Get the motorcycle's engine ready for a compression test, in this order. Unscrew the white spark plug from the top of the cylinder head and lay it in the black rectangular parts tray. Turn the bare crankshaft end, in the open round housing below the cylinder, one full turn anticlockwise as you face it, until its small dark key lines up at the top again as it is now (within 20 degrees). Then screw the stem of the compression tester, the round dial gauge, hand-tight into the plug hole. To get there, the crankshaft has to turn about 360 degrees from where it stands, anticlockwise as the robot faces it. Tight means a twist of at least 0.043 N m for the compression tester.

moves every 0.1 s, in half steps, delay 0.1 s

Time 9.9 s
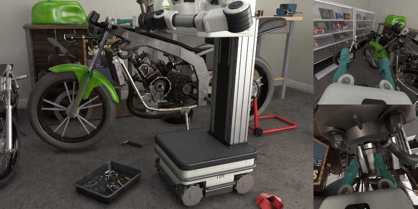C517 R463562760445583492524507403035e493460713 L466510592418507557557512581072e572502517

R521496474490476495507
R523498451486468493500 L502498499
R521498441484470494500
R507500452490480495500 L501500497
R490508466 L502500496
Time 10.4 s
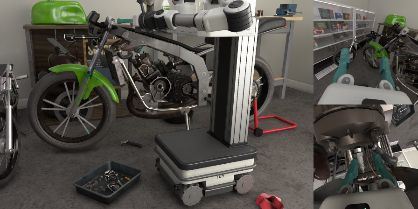C517 R468561754451584476541497409035e493459713 L466510593418507557557512581072e572502517

R480516465
R476518463496496501500
R477518465
R476516470497500499500 L501498497
R480510499504510502500
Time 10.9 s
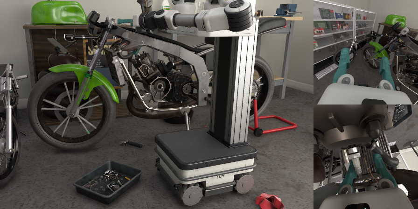C517 R463564750452584473543496410034e491461712 L466510593418507557557512581072e572502517

R482502535510522505500 L502498499
R484494563516530506500
R486490569516530506500 L501498502
R498488549512520504500
R513486527
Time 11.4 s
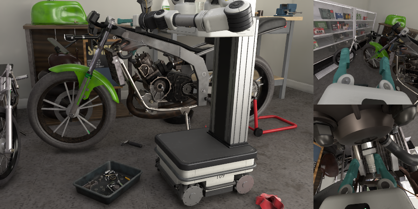C517 R459564759446584491526506404034e491462712 L466510592418507557557512581072e572502517

R524480525 L501498504
R532476527
R535474528501500502500
R533478521500498500500 L504498502
R526486500494488499500e512492507
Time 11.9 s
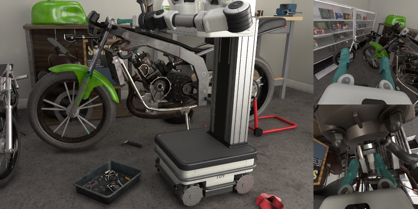C517 R463562760445583492524507403035e492460713 L466510592418507557557512581072e572502517

R519496478490478495500e505498504
R512500475492480495500 L502498499
R505500482
L501500494
R499496496
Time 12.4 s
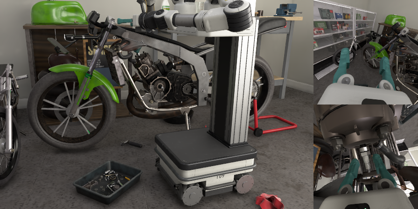C517 R466561757448584483534502406032e494459714 L466510593418507557557512581072e572502517

hold
R505496485496494498500
R515492464490484495500
R511494455487480494500
R497502466
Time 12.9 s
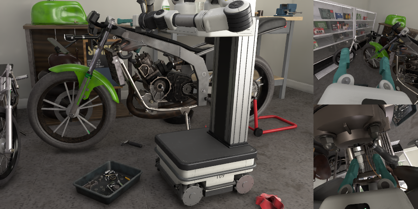C517 R467561753451584477540498408035e493458713 L466510593418507557557512581072e572502517

R485510467
R480516465
R475516466
R475518466
R476514485501504502500 L501500497
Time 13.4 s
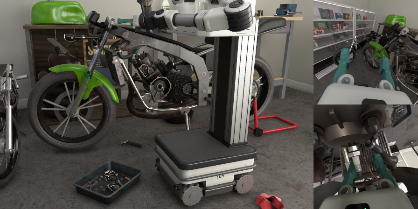C517 R463563751453584473543496410034e491460712 L466510593418507557557512581072e572502517

R479506516508516505500
R481498548513526506500
R483492569516532506500
R490490561513526506500 L501498502
R507486536509514503500
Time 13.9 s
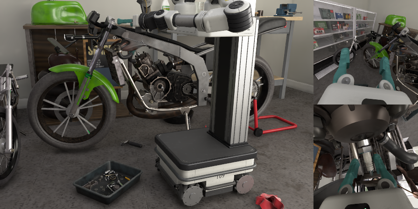C517 R458563758447584489527504404034e491462712 L466510593418507557557512581072e572502517

R518484524
R528480525503502501500 L502498503
R534476526
R534476526
R527482511499492498500
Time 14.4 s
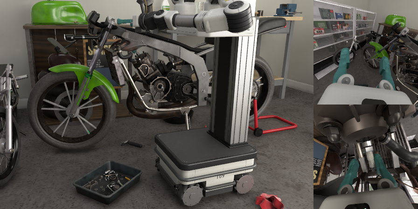C517 R462561760446583492524506403035e492459712 L466510592418507557557512581072e572502517

R521492484492482495500
R519498459487472494500
R525496443484468494500
R517498446485474495500e498498497
R499504462e498500497 L501498497
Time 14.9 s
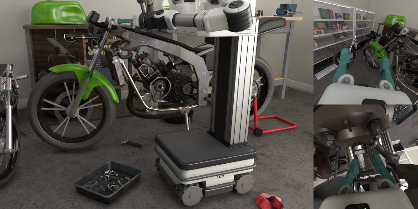C517 R467560753451584477539498408034e492458712 L466510593418507557558512581072e572502517

R485512467494492499500 L502498496
R476518463496496498500
R477518465
R475518466
R477514484501504502500
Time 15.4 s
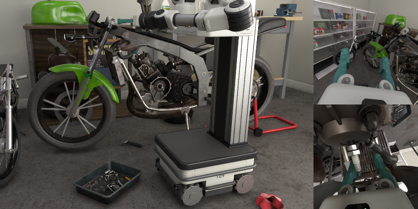C517 R462562750453584473543495410035e491459711 L466510593418507557557512581072e572502517

R479506516508516505500
R482498550514526507500 L500498500
R483492573517532508500 L501498502
R493490562513526506500
R507486536
